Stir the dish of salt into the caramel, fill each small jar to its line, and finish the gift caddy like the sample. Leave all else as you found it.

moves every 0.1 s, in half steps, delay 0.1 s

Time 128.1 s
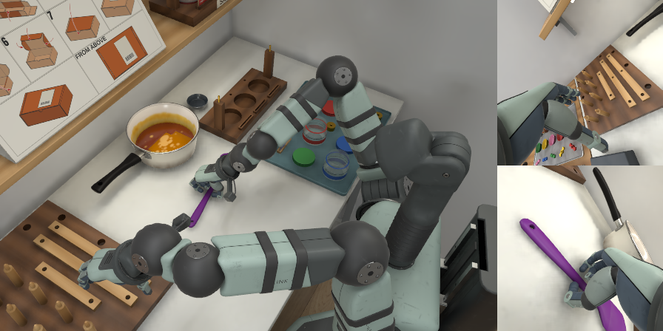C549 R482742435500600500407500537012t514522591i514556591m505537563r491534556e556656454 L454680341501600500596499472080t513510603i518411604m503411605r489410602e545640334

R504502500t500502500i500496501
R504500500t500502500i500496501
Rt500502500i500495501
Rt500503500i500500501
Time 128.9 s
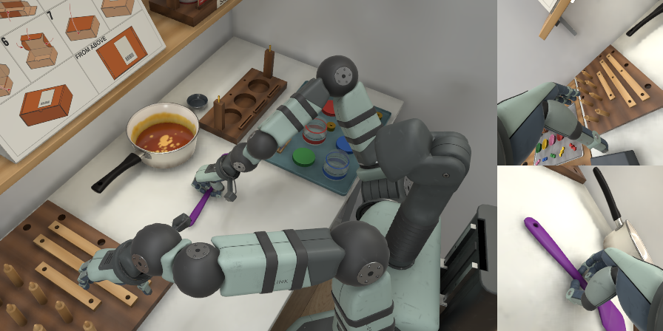C549 R482742436500600500407500536006t514526590i515551591m505537561r491534554e556656454 L454680341501600500596499472080t513510603i518411604m503411605r489410602e545640334

Rm500500497r500500498
Rr500500498
Rt500504499m500500497r500500498
Ri500497499r500500498
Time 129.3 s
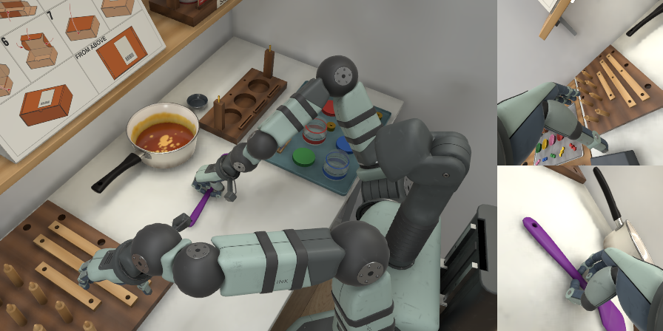C549 R482742436500600500407500537005t515526590i516550591m506537558r491534552e556656454 L454680341501600500596499472080t513510603i518411604m503411605r489410602e545640334

hold
Rm500500498r500501498
hold
hold
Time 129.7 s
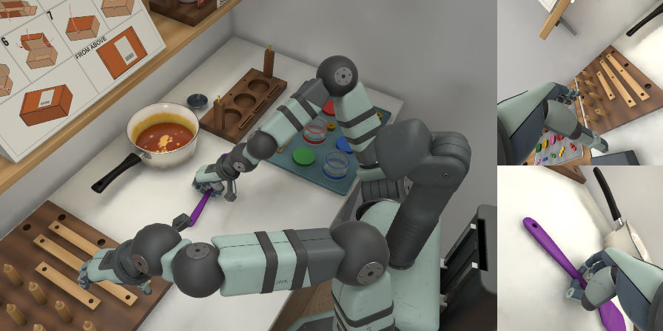C549 R482742435500600500407500536005t515526590i515550591m506537555r491534549e556656454 L454680341501600500596499472080t513510603i518411604m503411605r489410602e545640334

R502498499
R502492499
R502486499
R502480499
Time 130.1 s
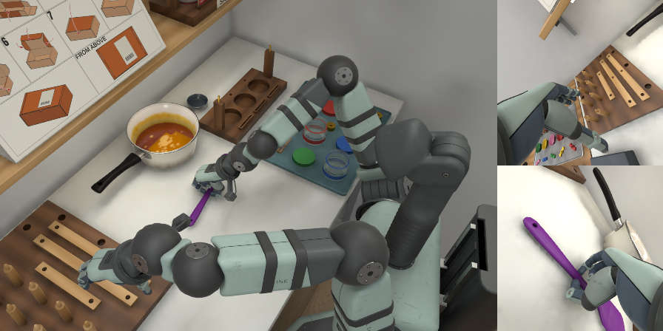C549 R482741435500600500407500536005t515526590i515550591m506537554r491535549e556656454 L454680341501600500596499472080t513510603i518411604m503411605r489410602e545640334

R502480499
R500486500
hold
hold
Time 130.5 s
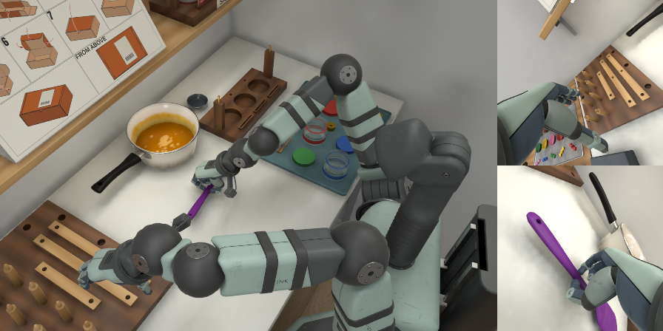C549 R482738436500600500407500536005t515526590i515550591m506537554r491535549e558655454 L454680341501600500596499472080t513510603i518411604m503411605r489410602e545640334

hold
hold
hold
hold
